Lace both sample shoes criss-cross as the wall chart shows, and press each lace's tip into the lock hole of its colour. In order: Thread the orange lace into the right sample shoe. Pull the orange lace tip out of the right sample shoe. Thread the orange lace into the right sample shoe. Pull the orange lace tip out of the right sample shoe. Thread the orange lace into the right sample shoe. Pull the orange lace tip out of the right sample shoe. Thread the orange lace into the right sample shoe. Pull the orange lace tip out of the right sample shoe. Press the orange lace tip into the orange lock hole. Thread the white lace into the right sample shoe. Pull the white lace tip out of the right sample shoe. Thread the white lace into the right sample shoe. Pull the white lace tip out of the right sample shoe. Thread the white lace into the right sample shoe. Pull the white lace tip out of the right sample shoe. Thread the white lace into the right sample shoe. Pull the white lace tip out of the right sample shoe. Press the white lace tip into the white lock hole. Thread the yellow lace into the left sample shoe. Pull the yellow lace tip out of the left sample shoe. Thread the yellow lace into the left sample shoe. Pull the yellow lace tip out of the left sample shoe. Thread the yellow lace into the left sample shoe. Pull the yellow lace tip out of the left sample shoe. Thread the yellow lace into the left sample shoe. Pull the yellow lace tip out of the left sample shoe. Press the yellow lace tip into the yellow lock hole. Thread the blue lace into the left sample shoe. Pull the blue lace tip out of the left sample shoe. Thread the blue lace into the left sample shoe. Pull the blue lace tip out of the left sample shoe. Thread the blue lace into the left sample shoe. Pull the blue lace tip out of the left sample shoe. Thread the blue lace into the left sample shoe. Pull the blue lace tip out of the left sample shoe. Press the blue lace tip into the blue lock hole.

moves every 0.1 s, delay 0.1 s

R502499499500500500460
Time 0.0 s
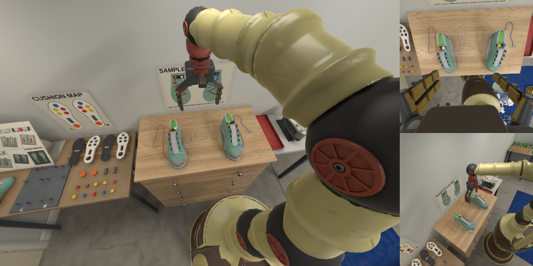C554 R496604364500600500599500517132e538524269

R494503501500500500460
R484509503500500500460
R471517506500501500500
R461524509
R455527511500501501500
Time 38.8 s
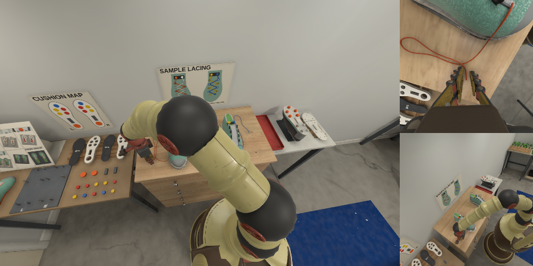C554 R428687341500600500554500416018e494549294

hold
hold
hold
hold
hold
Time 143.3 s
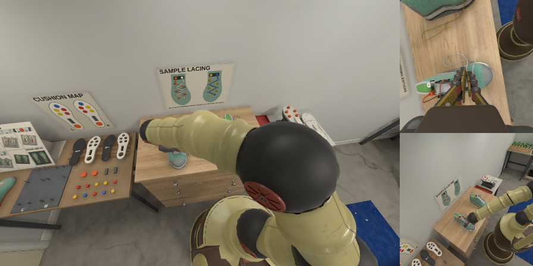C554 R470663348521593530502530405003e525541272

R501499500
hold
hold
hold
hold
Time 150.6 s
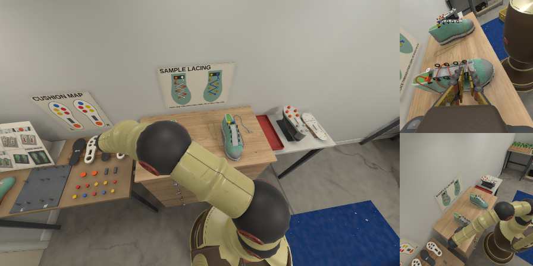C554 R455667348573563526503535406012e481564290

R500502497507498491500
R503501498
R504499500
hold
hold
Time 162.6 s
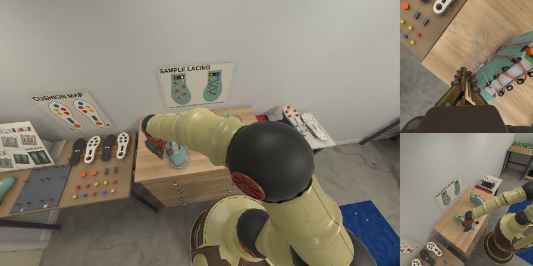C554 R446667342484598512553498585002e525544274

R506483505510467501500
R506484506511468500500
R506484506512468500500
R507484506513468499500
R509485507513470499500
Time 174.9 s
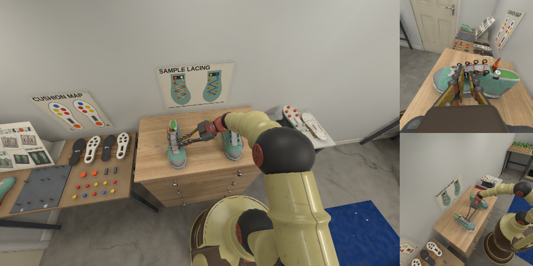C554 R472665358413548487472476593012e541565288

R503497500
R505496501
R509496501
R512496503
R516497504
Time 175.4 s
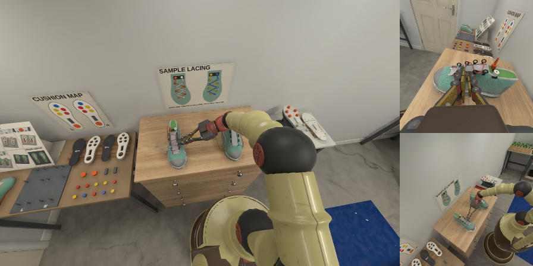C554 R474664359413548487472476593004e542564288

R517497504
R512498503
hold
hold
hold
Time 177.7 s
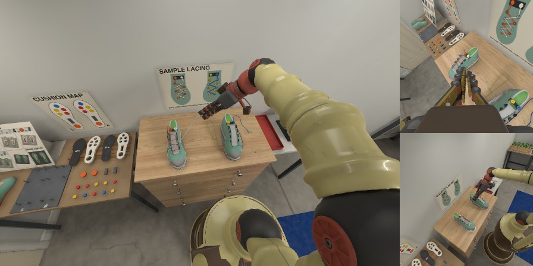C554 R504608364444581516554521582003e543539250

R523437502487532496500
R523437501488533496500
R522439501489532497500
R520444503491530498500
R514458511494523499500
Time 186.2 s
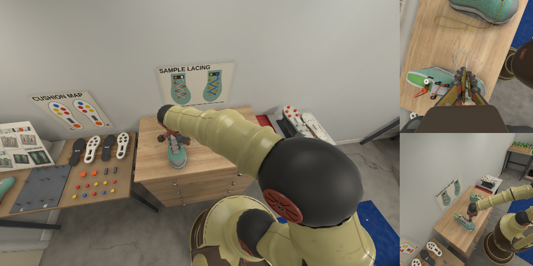C554 R480657355516596524540516410002e533545269

R491484508512531505500
R486491508509525504500
R480498508506517503500
R479505507503508502500
R481506506
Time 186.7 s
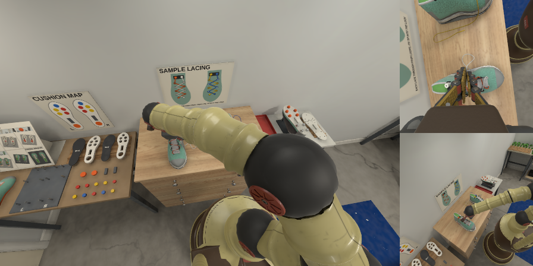C554 R471654359521593530503530405002e527547273

R489505503
R495501500
R500500499
R501499499
hold
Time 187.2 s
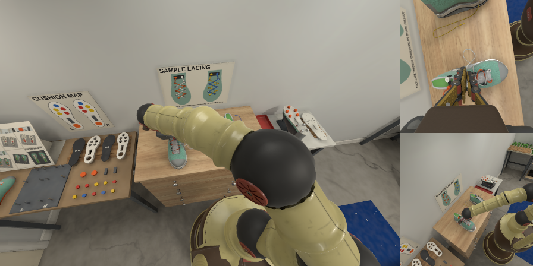C554 R467656360521593531503531405002e525548275

hold
hold
R501498499
R501499499
R500501500
R499503501
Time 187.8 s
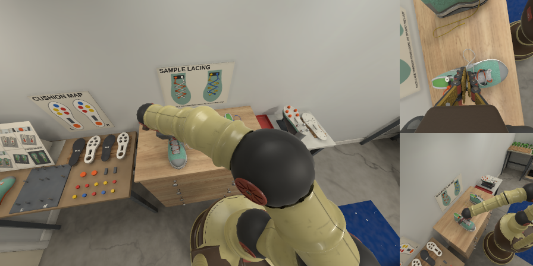C554 R467656360521593531503531405002e524548275

R498502500
R497500500
R497499499
R496499499
R496500499
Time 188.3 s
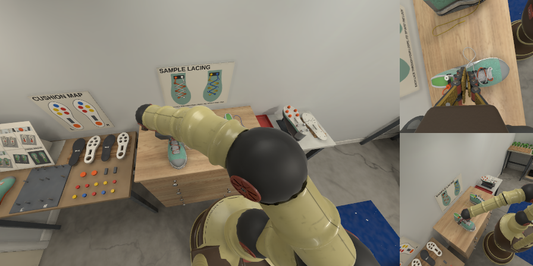C554 R465657360521593531503531405002e523549276

R496500499
R497501499
R497500499
R496500499
R496499499
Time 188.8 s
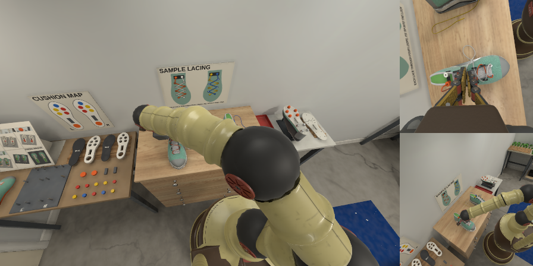C554 R463658360521593531503531405002e521549277

R496500500
R497500500
hold
R501499499
hold
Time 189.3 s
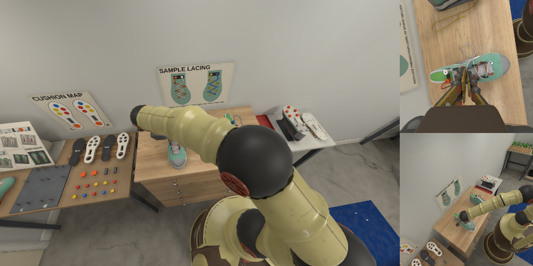C554 R461658361521593531503531405002e519550278

hold
hold
hold
hold
hold
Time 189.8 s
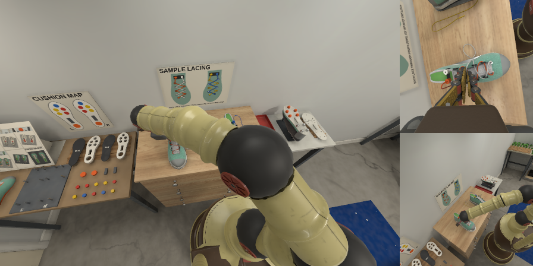C554 R461658361521593531503531405002e520550278

hold
hold
hold
hold
hold
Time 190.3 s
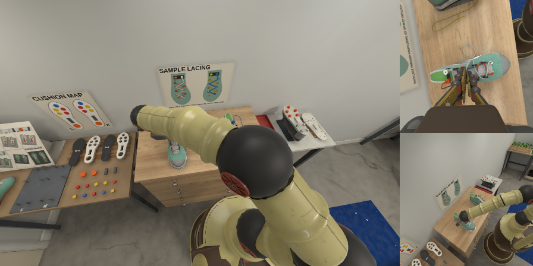C554 R461658361521593531503531405002e520550278

hold
hold
hold
hold
R501498499500500500514
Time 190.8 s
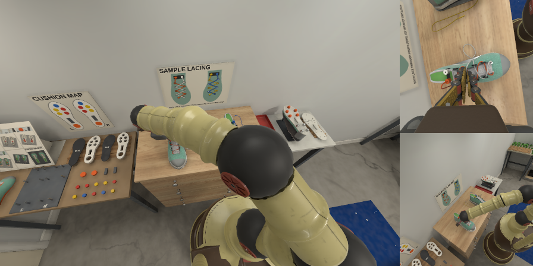C554 R461658361521593531503531405002e520550278

R501498499500500500510
hold
hold
hold
R502499499
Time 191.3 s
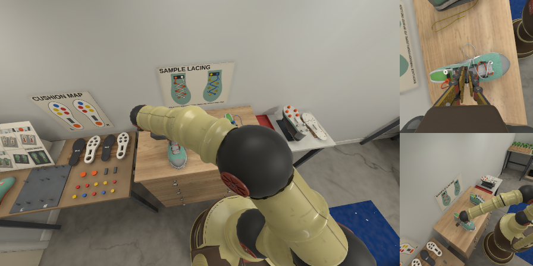C554 R461658361521593531503531405012e520550278

R501496498500500499500
R497488495501500496500
R492483494501501489500
R487487497500501477500
R484495500500502469500
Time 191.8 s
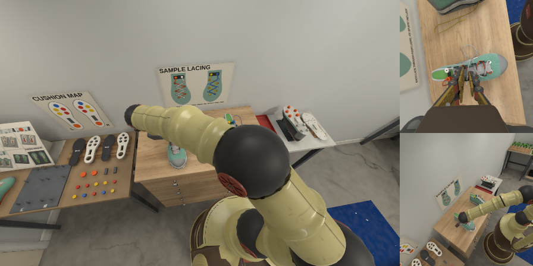C554 R458654359531590531506531405012e511551281

R484500501500502469500
R488500501500502475500
R496498499500501485500
R500498498501500493500
R502498498
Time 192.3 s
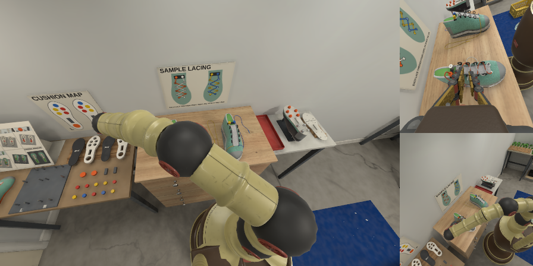C554 R453653358565570529515526405012e492561288

hold
hold
hold
hold
hold
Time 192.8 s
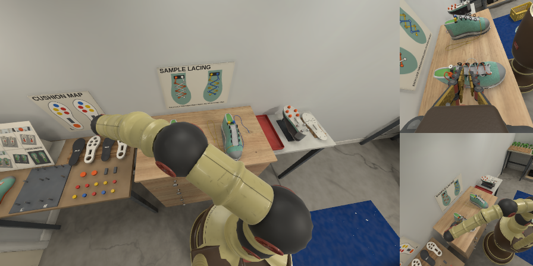C554 R452654359566569530516526405012e491562289

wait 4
R502498499
hold
hold
hold
R499501500499505496500
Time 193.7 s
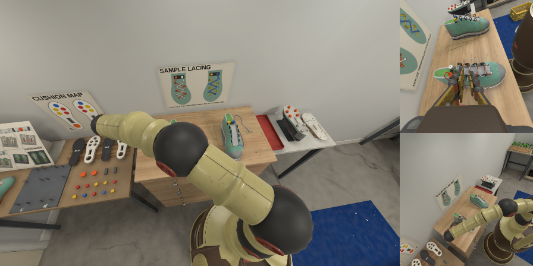C554 R453653359566569530516526405012e491562289

R497504501499509491500
R495508502499511488500
R496508502499511487500
R498507501500511487500
R499506501500510487500
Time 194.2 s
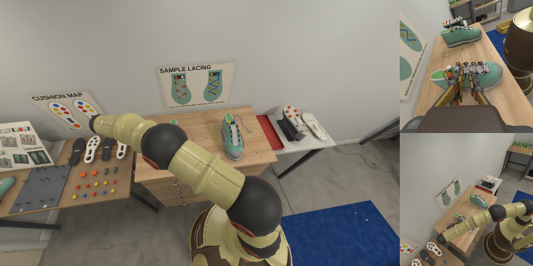C554 R450657360582556515503523403012e477575298

R499506501501510487500
R499506501501509488500
R503505500501505492500
R507504499500502496500
R510501498
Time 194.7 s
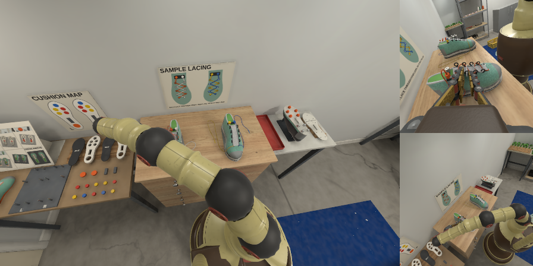C554 R451660360591541505495524403012e470587304

R509501499
R506500500
hold
Re489500505
Re489500505
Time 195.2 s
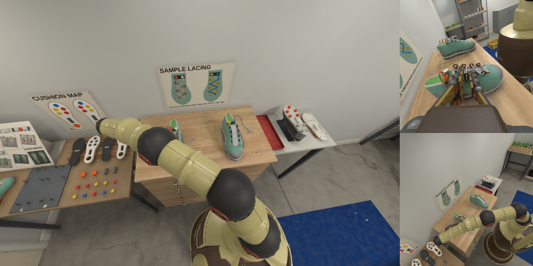C554 R452661361591541505495524403012e470587305

Re490502504
Re491504503
Re491504503
R502499499500500500488
hold
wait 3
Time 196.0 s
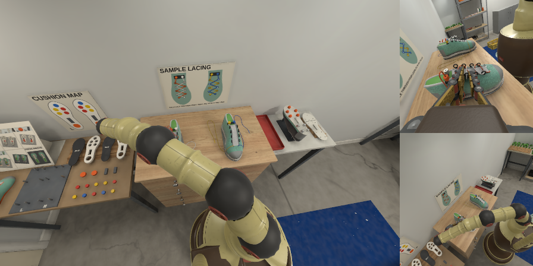C554 R452661361591541505495524403012e470586306

hold
hold
hold
R502498500
R501497500
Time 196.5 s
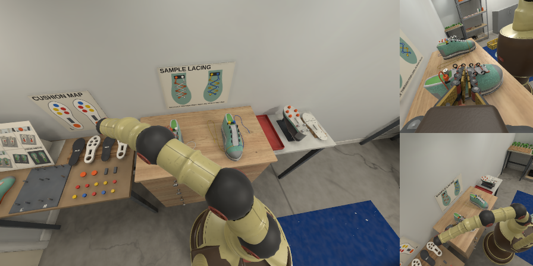C554 R452661361591541505494524403003e470586306

R498496500
R494496499
R490496499
R486496500
R484496500
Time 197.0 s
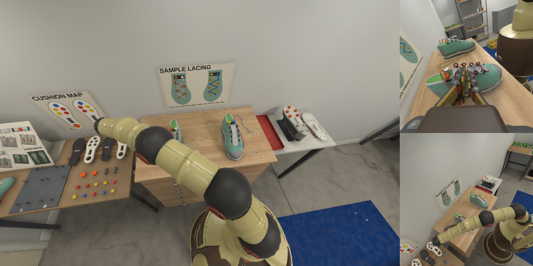C554 R449660361591541505494523403003e467588306

R489497499
hold
hold
hold
hold
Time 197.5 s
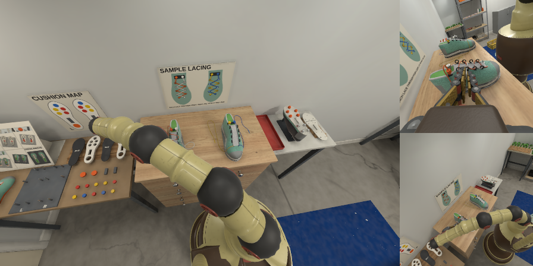C554 R445660361591541505495524403003e465587307

R493489498499493508500
R484478497497485516500
R478465494493478520500
R480460493489475518500
R480454495485474513500
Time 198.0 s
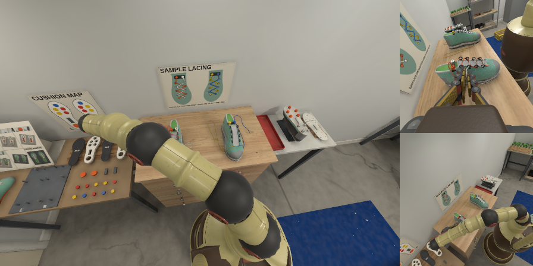C554 R438650359578559521513517402003e473568296

R483451496481474508500
R484450496479473504500
R486449495479472502500
R487448494481471501500
R487447494483471501500
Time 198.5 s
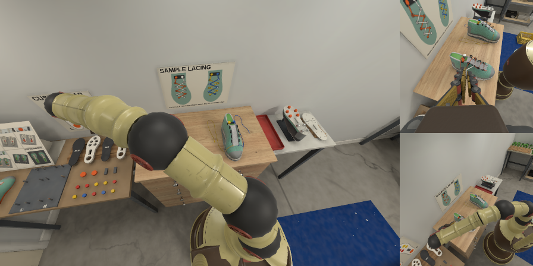C554 R429626357558576530557489419003e484552288

R487448494484470501500
R487448494485469501500
R487449495487468500500
R487449494488468500500
R487449494490468499500
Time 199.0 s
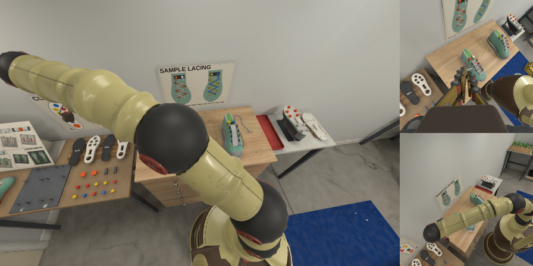C554 R421600355538585536590474466003e491543284

R488451496491469499500
R490463505494476499500
R493477517496484500500
R494492526498492500500
R497501529
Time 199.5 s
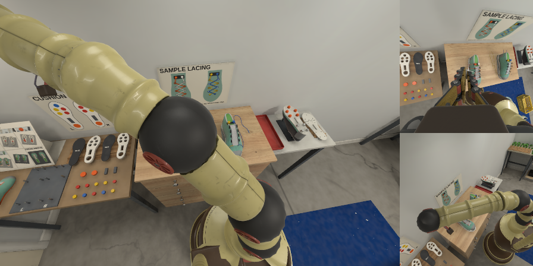C554 R415581358523590538595471509003e490542287

R502512524501499501500
R508522516501499503500
R515537506500499506500
R519549499499499508500
R521559496499499509500
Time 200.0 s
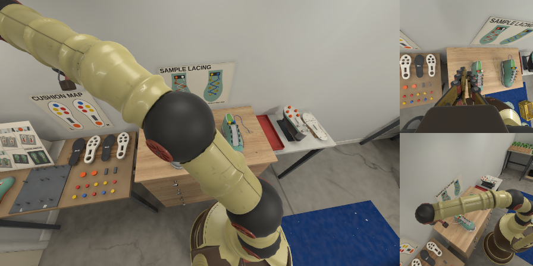C554 R418593367518591537596476511003e498540286

R521563496499499509500
R520564496498498509500
R521564495498498509500
R521563492498499509500
R521561488498499508500
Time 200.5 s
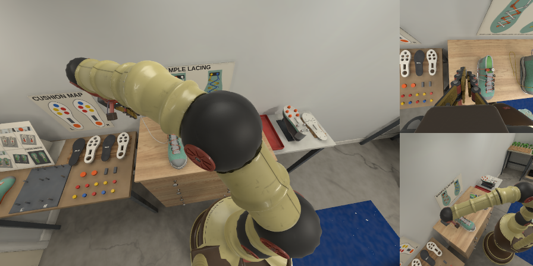C554 R427626367504593536598490514003e510538282

R519557482499499506500
R518554477499499505500
R517551473
R516547470499500502500
R514544467
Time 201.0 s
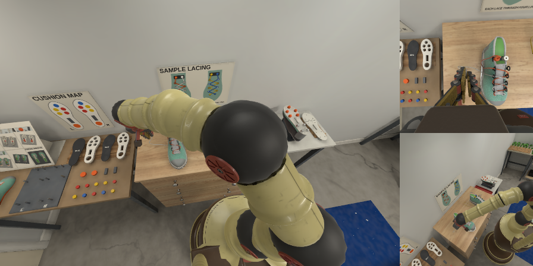C554 R435655357495594535599499516003e514540279

R513543464
R513541464
R513539465
R512532468
R510524470
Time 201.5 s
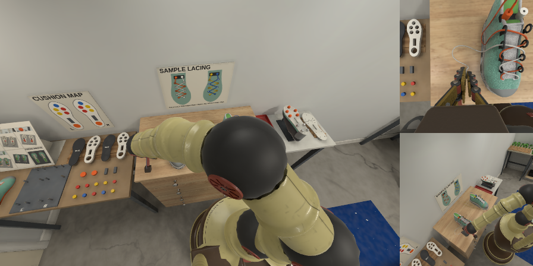C554 R441677340495594535599500516003e513544275

R507513473
R506506476499500500514
R504502485499500500512
hold
R501500499
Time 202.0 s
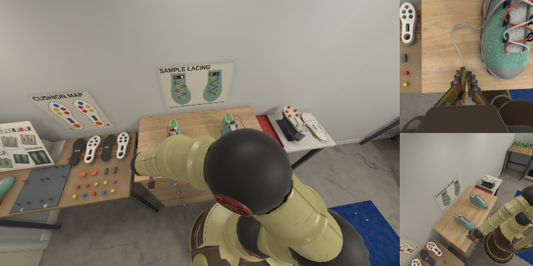C554 R443683329495594535599500516003e514545272

hold
hold
R501498501499500500500
R500497508492500499500
R499496516483500497500
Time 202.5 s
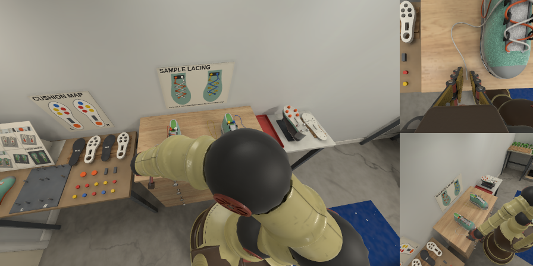C554 R443683329495594533599500516018e513544274

R498496521478500497500
R497497520478500497500
R498499513485500498500
R500500506492500499500
hold
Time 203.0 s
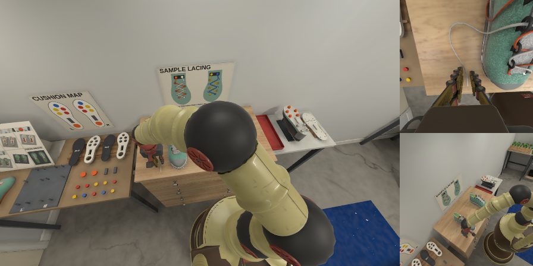C554 R442683337500600501599500516018e507545286

R502498499
hold
hold
hold
hold
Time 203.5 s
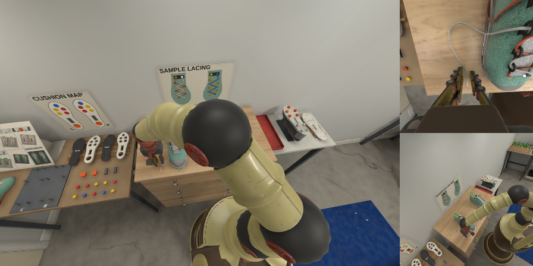C554 R442682338500600500599500516018e506546288

hold
R501499500
hold
hold
hold
